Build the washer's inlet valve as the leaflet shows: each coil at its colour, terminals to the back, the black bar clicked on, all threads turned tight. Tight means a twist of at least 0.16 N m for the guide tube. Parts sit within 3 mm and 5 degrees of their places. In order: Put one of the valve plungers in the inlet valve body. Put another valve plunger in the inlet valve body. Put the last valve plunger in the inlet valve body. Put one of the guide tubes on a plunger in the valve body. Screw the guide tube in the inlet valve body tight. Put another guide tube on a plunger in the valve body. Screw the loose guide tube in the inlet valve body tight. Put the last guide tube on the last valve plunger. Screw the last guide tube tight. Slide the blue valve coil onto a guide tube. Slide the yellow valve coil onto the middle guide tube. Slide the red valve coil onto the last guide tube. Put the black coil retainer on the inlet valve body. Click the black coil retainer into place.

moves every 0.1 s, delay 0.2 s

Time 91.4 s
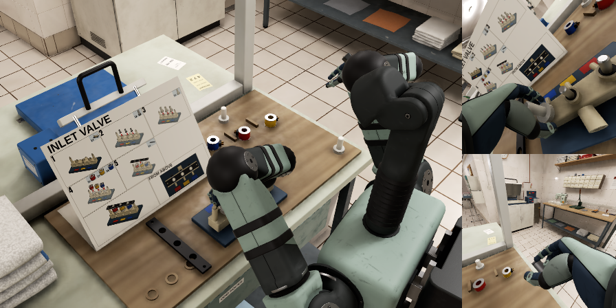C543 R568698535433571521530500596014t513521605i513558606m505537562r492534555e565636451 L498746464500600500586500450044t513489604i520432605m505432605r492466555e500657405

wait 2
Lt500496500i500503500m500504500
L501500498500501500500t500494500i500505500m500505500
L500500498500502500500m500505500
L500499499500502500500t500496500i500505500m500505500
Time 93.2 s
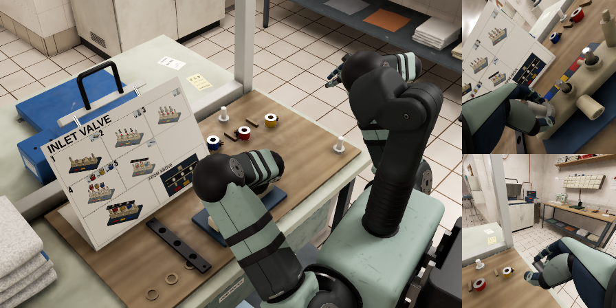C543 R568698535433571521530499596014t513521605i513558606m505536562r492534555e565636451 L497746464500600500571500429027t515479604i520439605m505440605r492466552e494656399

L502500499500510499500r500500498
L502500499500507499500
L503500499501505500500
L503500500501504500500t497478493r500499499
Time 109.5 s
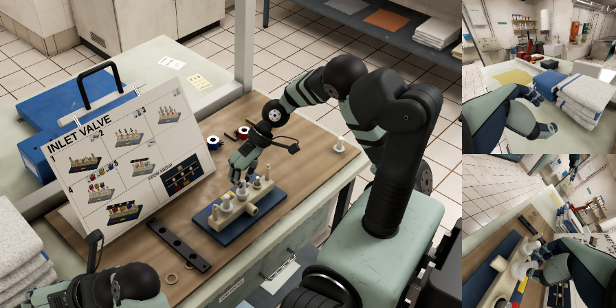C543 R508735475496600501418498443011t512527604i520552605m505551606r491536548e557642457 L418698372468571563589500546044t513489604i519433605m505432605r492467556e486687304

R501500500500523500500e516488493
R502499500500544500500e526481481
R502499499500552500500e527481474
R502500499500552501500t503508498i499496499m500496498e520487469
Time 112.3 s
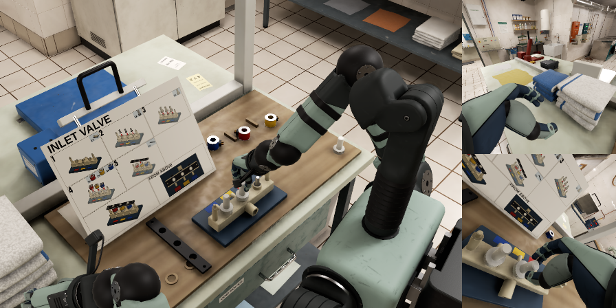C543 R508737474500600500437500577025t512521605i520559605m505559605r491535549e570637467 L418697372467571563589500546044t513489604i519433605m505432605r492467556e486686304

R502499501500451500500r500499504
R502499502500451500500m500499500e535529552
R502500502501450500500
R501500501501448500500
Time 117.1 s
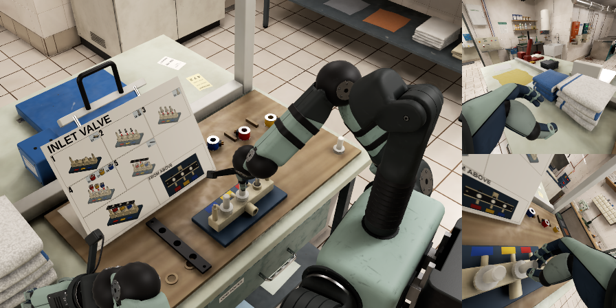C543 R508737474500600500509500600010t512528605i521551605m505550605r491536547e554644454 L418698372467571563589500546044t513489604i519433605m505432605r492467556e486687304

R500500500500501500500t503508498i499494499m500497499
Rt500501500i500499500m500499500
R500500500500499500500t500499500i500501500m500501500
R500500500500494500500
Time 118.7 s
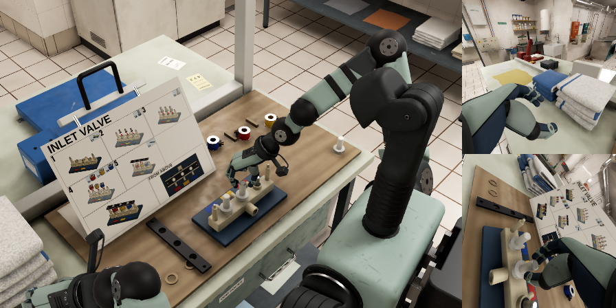C543 R508737474500600500400500491024t513521604i520558606m505557605r491534555e590652497 L418697372468571563589500546044t513489604i519433605m505432605r492467556e486687304

R500500500500447500500
R500500501500447500500
R501500500500448500500
R502500499500447500500
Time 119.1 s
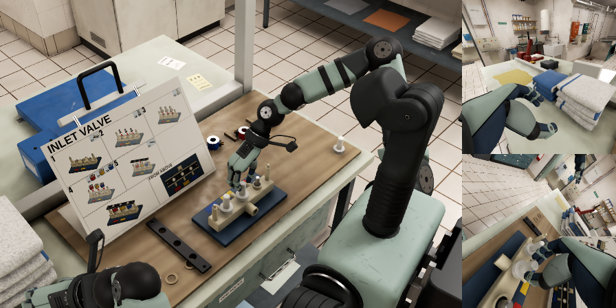C543 R508737474500600500430500429024t513521604i520558606m505557605r491534556e586656500 L418697372467571563589500546044t513489604i519433605m505432605r492467556e486687304

R502500499500447500500
R501500499500448500500
R501500499500448500500
R502500499501448500500i500498500m500499500
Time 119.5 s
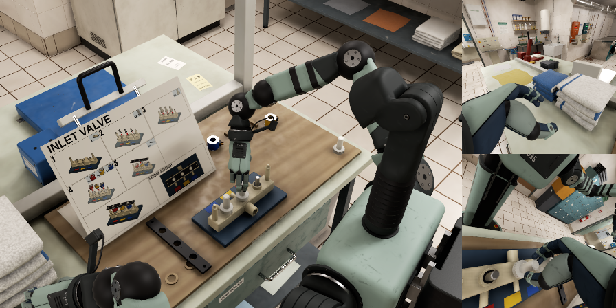C543 R507737475500600500502500400024t513521604i520558606m505557605r491534556e569656494 L418698372467571563589500546044t513489604i519433605m505432605r492467556e486687304

R502500499501448500500t500504500i500495500m500496500
R502499499500448500500t500505500i500494500m500495500
R502499499500463500500i500494500m500495500
R502500500500483500500t500504500i500494500m500495500
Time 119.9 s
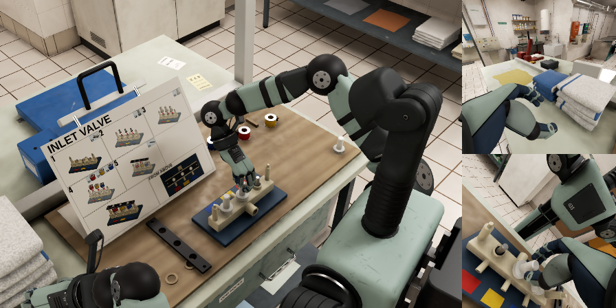C543 R507737475500600500572500430022t513522604i520556606m505556605r491534556e551655476 L418698372467571563589500546044t513489604i519433605m505432605r492467556e486687304

R502500501500496500500t500504500i500499499m500495500
R501500502500502500500t500499500m500495500
R501500501500517500500t500504499i499495499m500499499
R501500501500537500500t501509497i499492498m500496497r500500498
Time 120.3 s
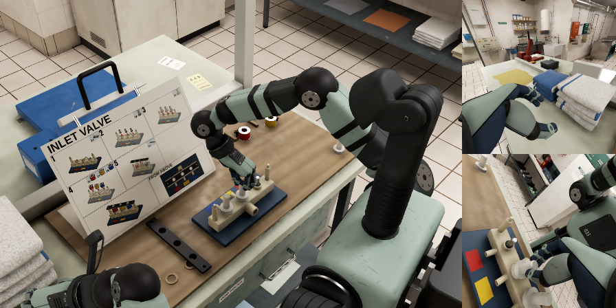C543 R507737474500600499591500459013t513525605i520551606m505550606r491534556e545655466 L418697372467571563589500546044t513489604i519433605m505432605r492467556e486686304

R502500502500548501500t502514495i499490497m499494496
R502500502500551501500t503513496i498491497r500500497
R502499501500551500500t504513496m500492497
R502499501499551500500m500492497r500500498
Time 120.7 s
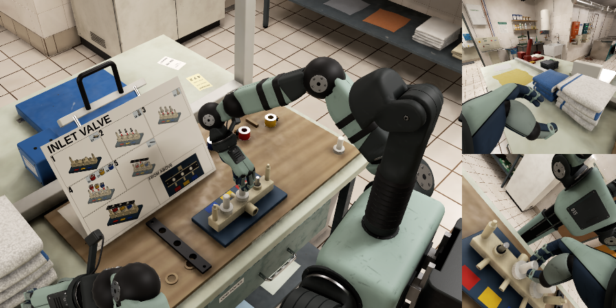C543 R507737474500600500557500418010t510527604i521550605m505551605r491534554e557655483 L418698372468571563589500546044t513489604i519433605m505432605r492467556e486687304

R502499501499551500500t505513496i498491497r500500498e541498526
R502499501500552500500t506513496r500500498
R502499501500551501500
R502499501500551501500r500501498e539498511
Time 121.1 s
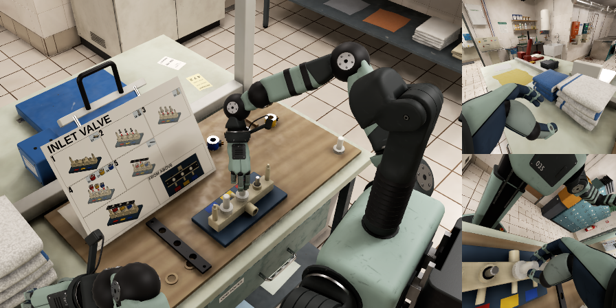C543 R508737474500600500485500401010t510527604i520550606m505550605r491534551e574654495 L418697372467571563589500546044t513489604i519433605m505432605r492467556e486687304

R502499501500551500500
R502499501500551500500e525495501
R502499501500552501500i498490497r500501498
R502499500500551501500
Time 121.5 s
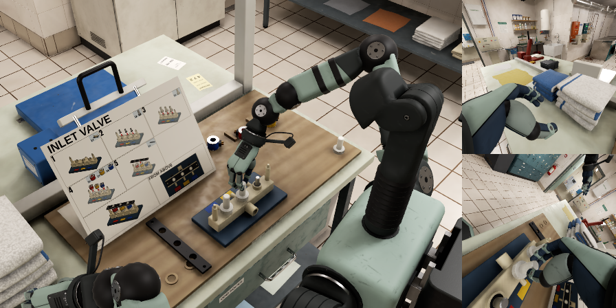C543 R508737474500600500427500431010t512527604i520550606m505550605r491535549e586653498 L418698372468571563589500546044t513489604i519433605m505432605r492467556e486687304

R502499500500551500500
R502499500500551500500
R502499499500550500500e465482463
R502499499500550501500e459488460
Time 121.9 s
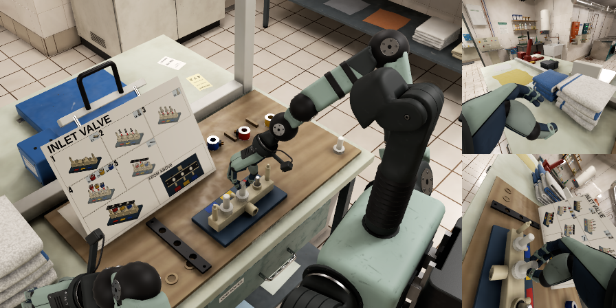C543 R508737474501600500400501501010t512527604i521550606m505549605r491536547e587646491 L418697372467571563589500546044t513489604i519433605m505432605r492467556e486687304

R502499499500551501500
R501499499500551500500
R501500499500551500500
R501500499500550500500
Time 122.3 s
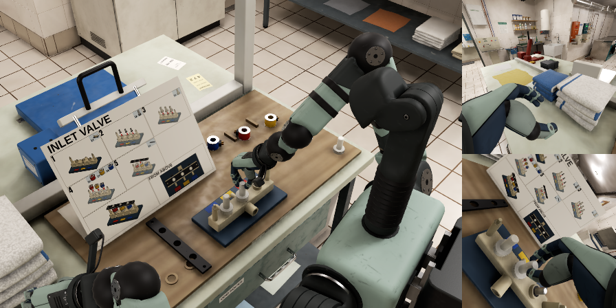C543 R508737475501600500435500576010t512527604i521550606m505549605r491536547e566639466 L418698372467571563589500546044t513489604i519433605m505432605r492467556e486687304

R501500500500543500500
R501500500499533501500
R501500500499519501500t506514496m500494497
R501500500499507500500
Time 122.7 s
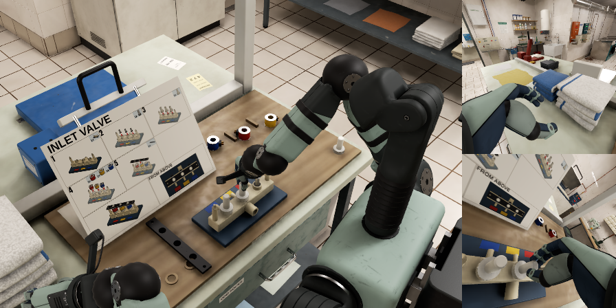C543 R508737475501600501497499600010t512527604i521550606m505549605r491536547e554643455 L418698372467571563589500546044t513489604i519433605m505432605r492467556e486686304

hold
R501500500500500500500
hold
Rt505513496i498491497
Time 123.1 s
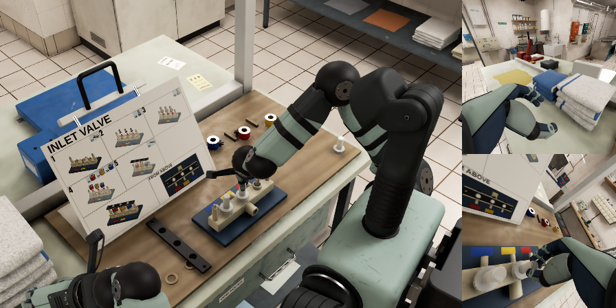C543 R508737475500600500509500600010t512527604i521550606m505549605r491536547e553644454 L418697372467571563589500546044t513489604i519433605m505432605r492467556e486686304

R501500500500501500500t502506499i499496499m500498499
Rt500499500i500501500m500501500
hold
R501500500499497500500t501499500i500501500
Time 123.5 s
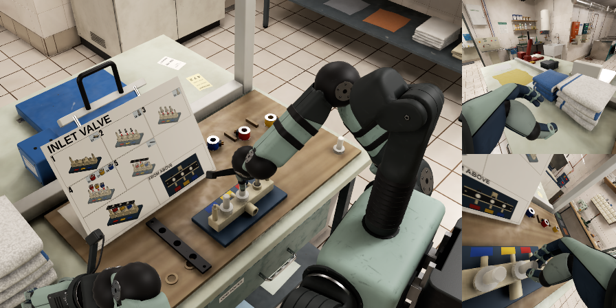C543 R508737475500600501510499600011t512526605i521550606m505550605r491536547e553644454 L418697372467571563589500546044t513489604i519433605m505432605r492467556e486687304

R501500500499482500500i500501500m500501500
R501499500500462500500t501498500i500502500m500502500e522489519
R502499500500450501500t500494500i499506500m500506500r500499501
R502499501500448501500t500495500m500507500r500499504
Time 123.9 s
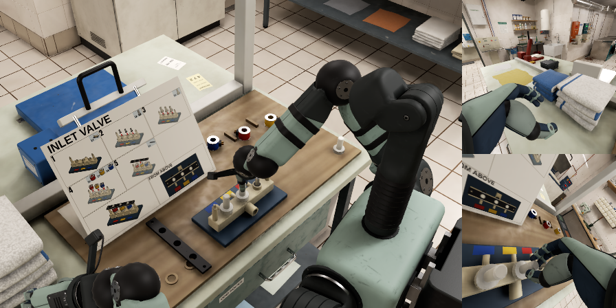C543 R507737474501600500498500600014t512525605i521552606m505551605r491536547e555643455 L418698372468571563589500546044t513489604i519433605m505432605r492467556e486686304

R502499501501449500500t500497500i499504499r500499504
R502499501501450500500t500500499i500501499m500502500r500499505
R502499501500451500500t500501500r500499504
R502499501500452500500m500499500r500500504
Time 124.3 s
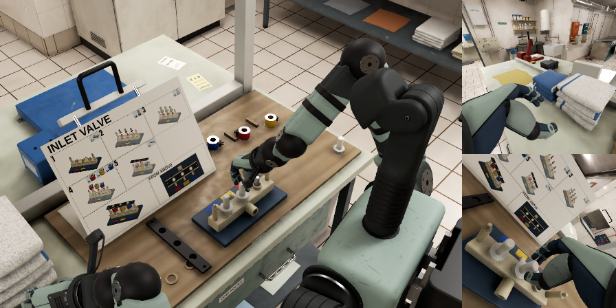C543 R508737474501600500430500571025t513520605i520557606m505558605r491535550e569639470 L418697372467571563589500546044t513489604i519433605m505432605r492467556e486686304

R502499501500451500500r500500502e536531550
R502500501501449500500
R501500501501448500500
R500500501500447500500
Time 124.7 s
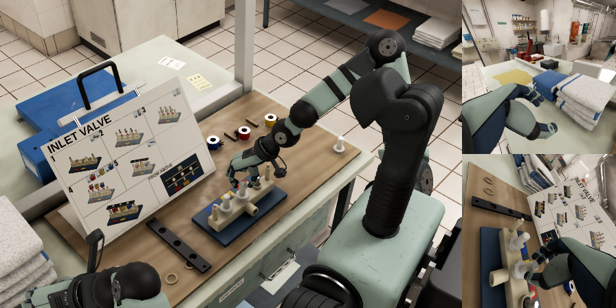C543 R508737474501600500400501496024t513521605i520558605m505558605r491534555e589652497 L418697372468571563589500546044t513489604i519433605m505432605r492467556e486687304

R500500501500447500500
R501500500500447501500
R501499499500447501500
R502500500500447500500
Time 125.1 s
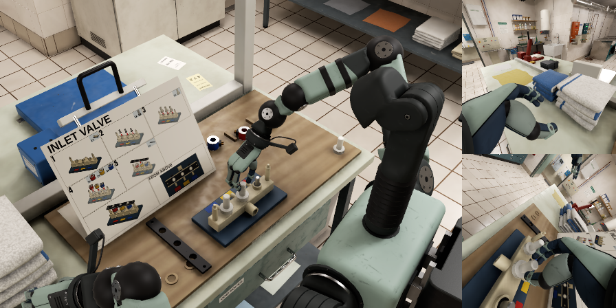C543 R508737475500600500426500433024t513521605i520558605m505558605r491534555e587656501 L418697372467571563589500546044t513489604i519433605m505432605r492467556e486687304

R502500499501448500500
R501500499501448500500
R501500499500448499500
R501500499500448499500
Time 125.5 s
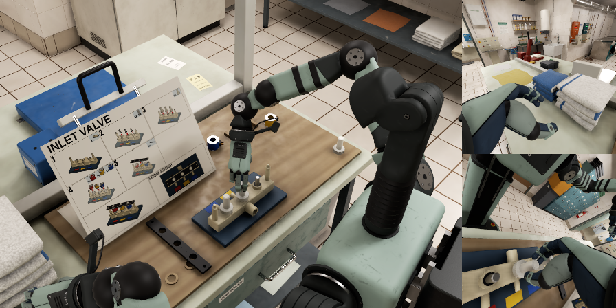C543 R507737475499600500505500400024t513521605i520558605m505558605r491534555e566656492 L418698372467571563589500546044t513489604i519433605m505432605r492467556e486687304

R502500499500447500500t500503500i500497500m500497500
R502500499501448500500t500505500i500495500m500495500
R502499499501458500500t500505500m500495500
R502499499500477500500t500505500i500495500m500495500
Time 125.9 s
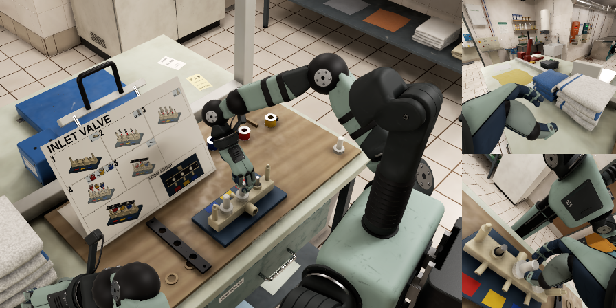C543 R507737475500600499575499434021t513522605i520556605m505556605r491534555e548655472 L418698372467571563589500546044t513489604i519433605m505432605r492467556e486687304

Rt500505500i500495500m500495500
R502500502t500500499i499500500m500495500
R502500501500511500500i500501500
R501500501500531500500t501507498i499496499m500498498
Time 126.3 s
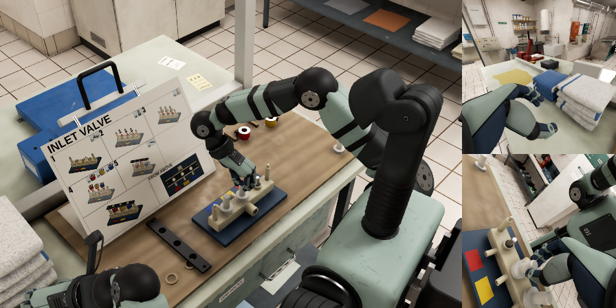C543 R507737474500600500591500459013t513526605i520552606m505551606r491534555e545655466 L418698372467571563589500546044t513489604i519433605m505432605r492467556e486686304

R501500502500546501500t502514497i499493498m500496497r500500498
R502500502500551501500t502516496i499492498m500494497
R503499501499551500500i499491497m500493497r500500497
R503499501499551500500t505514496m500492497
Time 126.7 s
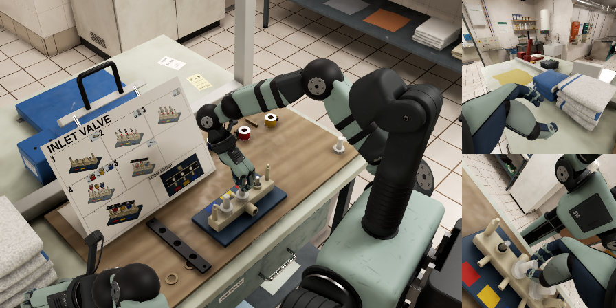C543 R507737474500600500568500427011t511528604i520552606m505550605r491534555e551655478 L418698372468571563589500546044t513489604i519433605m505432605r492467556e486686304

R503499501500551500500r500500498
R503499501500551500500t507514495m499492496r500500498e541498521
R503499501500551500500
R502499500499551501500m499491496r500500498
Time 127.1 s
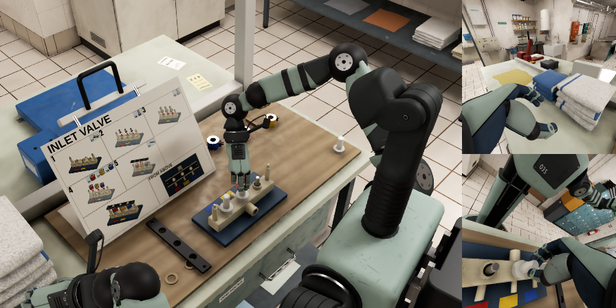C543 R507737474500600500499500400010t510528604i521551605m506551606r491534552e569656493 L418698372468571563589500546044t513489604i519433605m505432605r492467556e486687304

R502499500499551501500e535498508
R503498500500551500500i497491497m500493497r500501498
R503498499500551500500e516491495
R502499499500550500500
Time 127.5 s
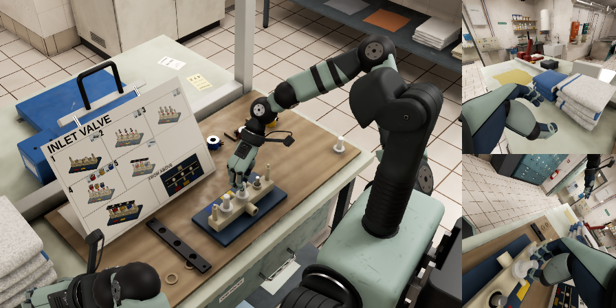C543 R507737475500600500431500428009t511529604i521552606m504549605r491534549e585654498 L418697372467571563589500546044t513489604i519433605m505432605r492467556e486687304

R502499499500550501500t506513496r500501499
R502499499500549501500
R501499498500548500500e468480465
R501499498500550500500e459486461
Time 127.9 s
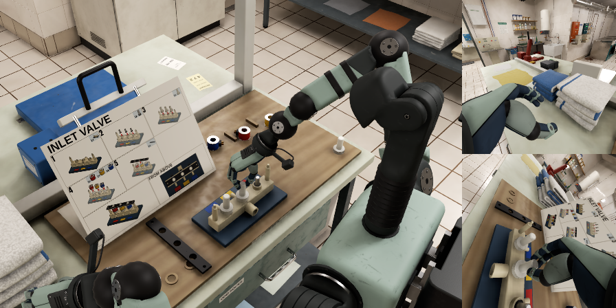C543 R508737475500600500400500495009t512529604i520552606m505549605r491535548e588648493 L418697372467571563589500546044t513489604i519433605m505432605r492467556e486687304

R500499498500551501500
R500499498500550500500
R500499499501550500500
R500500499501551500500
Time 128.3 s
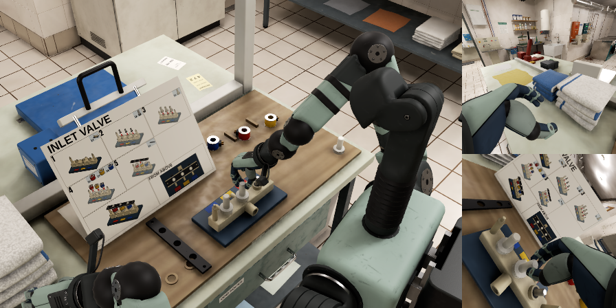C543 R508737475501600499429501571010t513528604i520552606m504548605r491536547e568640470 L418697372467571563589500546044t513489604i519433605m505432605r492467556e486687304

R500500500500548501500
R500500500500538501500e474513484
R500500500500525500500
R500500500500512500500t504515495i499490497m500496498r500501499
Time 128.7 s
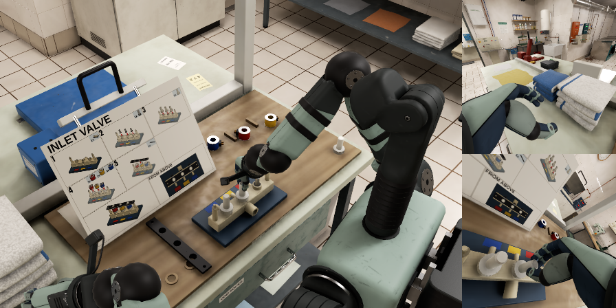C543 R508737474500600500486500599010t513528604i520552606m504548605r491536547e557642458 L418698372467571563589500546044t513489604i519433605m505432605r492467556e486687304

hold
hold
R500500501500501500500t503509498i499494498m500497499
Rt501501500i499499500m500499500
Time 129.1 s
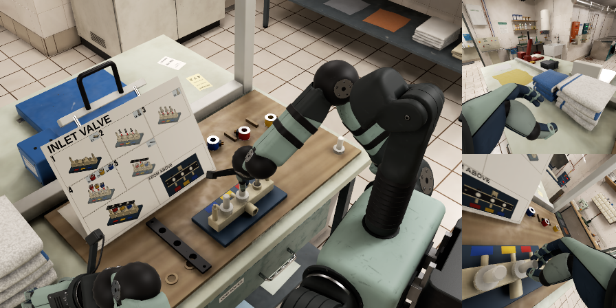C543 R508737474500600500509500600009t513528604i520552606m504548605r491537547e553644456 L418698372467571563589500546044t513489604i519433605m505432605r492467556e486686304

R500500500501499500500t500499500i499501500m500501500
R500500500501493500500
R500500500500475500500t501500500i500501500m500501500
R501499500500457500500t501499500i500501500m500502500
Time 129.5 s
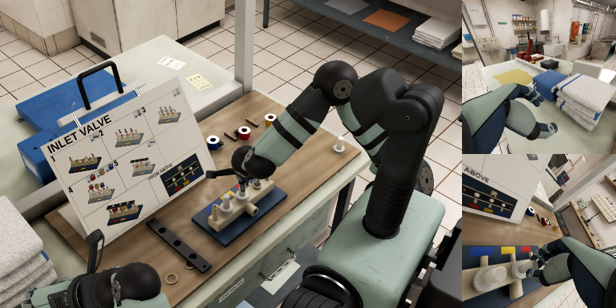C543 R508737474501600500508499600012t512526605i520553606m504549605r491537547e553644456 L418698372467571563589500546044t513489604i519433605m505432605r492467556e486686304

R501499500500449501500t501496500i500504500m500504500
R502499500500448501500t500494499i500505499m500508499r500499504
R502499501500449500500t500496500m501507500e540502551
R502499501500450500500i500502500m501504501r500499504
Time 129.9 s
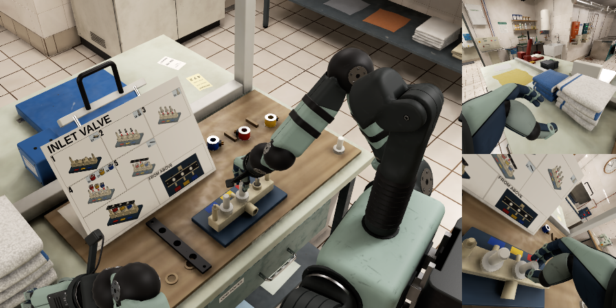C543 R508737474501600500457500590016t513524605i520554606m504552605r491537547e562640463 L418697372468571563589500546044t513489604i519433605m505432605r492467556e486686304

R502499501500451500500m501501501r500499504
R502499501501452500500t500501500r500499504
R502499501501451500500i500499500r500499504
R501499501501448500500
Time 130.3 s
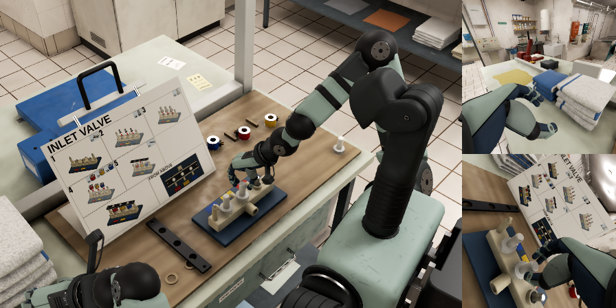C543 R508737474501600500407501536025t513520605i520558606m505558606r491535552e580644486 L418698372468571563589500546044t513489604i519433605m505432605r492467556e486687304

R501500501500447500500
R501500501500447500500e495519516
R501500501500447501500
R501500500500448501500
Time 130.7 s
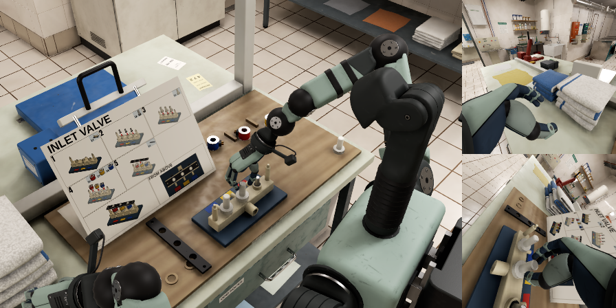C543 R508737474501600500408501462024t513521605i520558606m505558606r491534555e590655500 L418697372467571563589500546044t513489604i519433605m505432605r492467556e486687304

R501500499501448500500
R501500499501447500500
R501500499500447500500
R501500499500448499500
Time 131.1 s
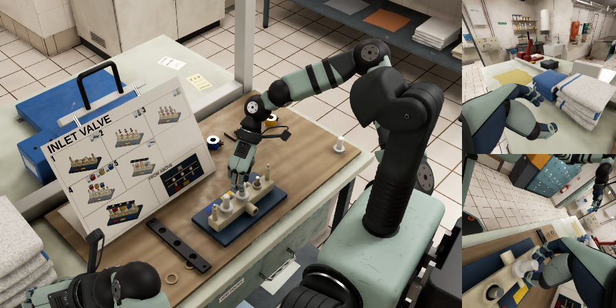C543 R508737475499600500472500404024t513521605i520558606m505558606r491534555e574657498 L418697372467571563589500546044t513489604i519433605m505432605r492467556e486687304

R501500499500448499500
R502500499500447500500t500501500i500498500m500499500
R502500499501447500500t500505500i500495500m500495500
R502499499501449500500t500505500i500494500m500494500
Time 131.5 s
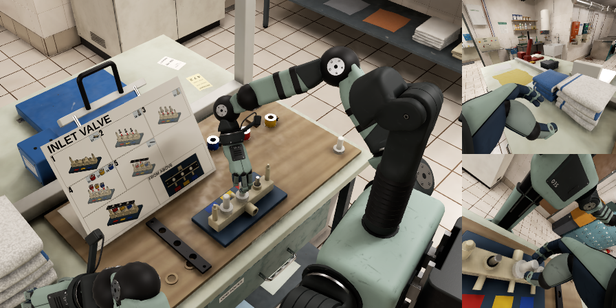C543 R507737475500600500539500408024t513521605i520558606m505558606r491534555e559656487 L418698372467571563589500546044t513489604i519433605m505432605r492467556e486687304

R502499499500463500500t500505500i500494500m500494500
R502500500500483500500t500505500i500494500m500494500
Rt500501500i500499500m500494500e496505499
R502500501500502500500t500502499i500498499m500498499
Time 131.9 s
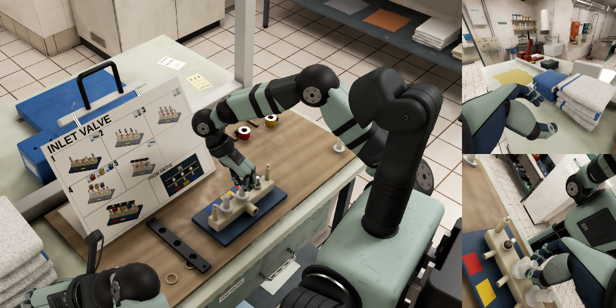C543 R507737474500600500591500458014t513526605i520552606m505552606r491534555e545655466 L418698372467571563589500546044t513489604i519433605m505432605r492467556e486687304

R501500501500517500500t500508498i499494498m500497498r500500499
R501500501500537500500t501514496i499492498m500495497r500500497
R502500502499548501500t502516495i498490497m499492496
R502499502499550501500
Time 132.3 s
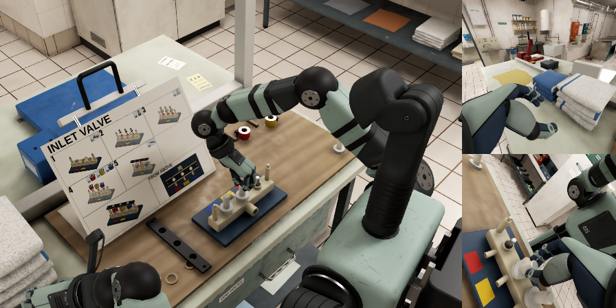C543 R507737474500600500587500450012t512526605i520551606m506550606r491534555e546656469 L418697372467571563589500546044t513489604i519433605m505432605r492467556e486686304

R502499501500551500500t505514495r500500498
R502499501500551500500r500500498
R502499501500551500500r500500498
R502499501500551500500
